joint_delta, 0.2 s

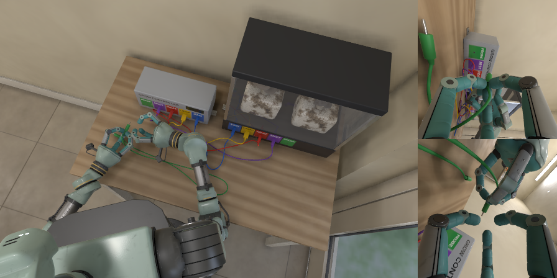R joints 5 10 1 101 97 -70 -47, 513 -95 107, 57 80 -18, 8 17 98, 28, tips 0 -22 132, 19 11 133, -19 11 133. L joints 11 15 -44 92 2 2 -124, 517 -50 88, 73 -68 2, 43 49 76, 6, tips 0 12 133, 8 -5 133, -10 -6 133. Torso joints 434. Base. Camera 33 -214 1101, 35 -12 -93, -24 -97 4

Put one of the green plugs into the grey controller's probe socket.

R470498517575407493431501t500500500i500500499m500500499 L524465493491449378452494t500485489i481511481m519511481 B500500500
